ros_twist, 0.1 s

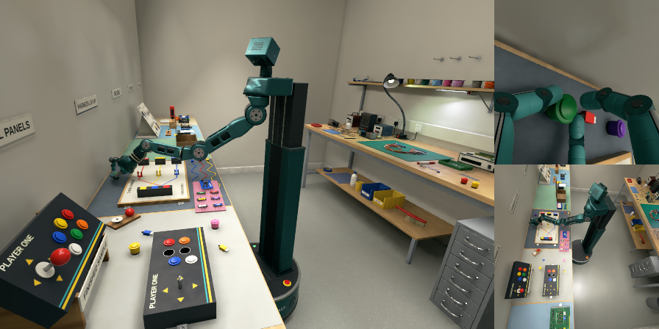R 733 -330 42, 55 -65 -52, -50 -76 43, 27, tips 0 -27 151, 12 7 147, -21 12 151. Base. Camera 743 1122 553, -46 -82 -33, -88 48 4

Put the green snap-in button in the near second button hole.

twist: {linear: {x: -0.003, y: 0.030, z: 0.110}, angular: {x: 0.00, y: 0.01, z: 0.15}}
gripper: {position: 0.011}
thumb: {thumb_x: 0.000, thumb_y: 0.000, thumb_z: 0.000}
index: {index_x: 0.000, index_y: 0.000, index_z: 0.000}
middle: {middle_x: 0.000, middle_y: 0.000, middle_z: 0.000}
cmd_vel: {linear: {x: 0.000, y: 0.000}, angular: {z: 0.00}}
